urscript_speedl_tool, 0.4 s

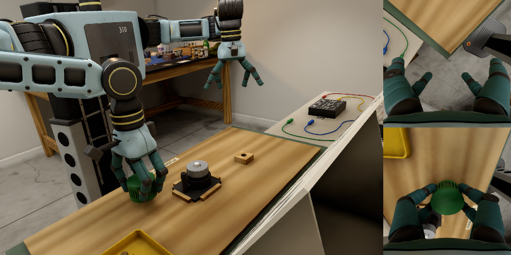R -131 293 439, 0 100 0, -76 0 65, 38, tips 19 -26 130, 19 27 131, -19 29 131, -19 -28 131. L 111 188 797, 0 100 0, -100 0 5, 112, tips 19 83 123, 19 -82 123, -19 -39 131, -19 38 131. Base. Camera 346, -4 37 93, 100 10 0

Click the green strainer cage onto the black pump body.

speedl(in_tool([-0.134, -0.067, -0.086, 0.01, -0.01, -0.45]), a=5) # right
rq_move(209) # right
set_thumb([0.000, 0.037, -0.025]) # right
set_index([0.000, -0.051, -0.049]) # right
set_middle([0.000, -0.051, -0.049]) # right
set_ring([0.000, 0.049, -0.050]) # right
speedl(in_tool([0.000, 0.000, 0.000, 0.00, 0.00, 0.00]), a=5) # left
rq_move(0) # left
set_thumb([0.000, 0.000, 0.000]) # left
set_index([0.000, 0.000, 0.000]) # left
set_middle([0.000, 0.000, 0.000]) # left
set_ring([0.000, 0.000, 0.000]) # left
set_base([0.000, 0.000, 0.000])
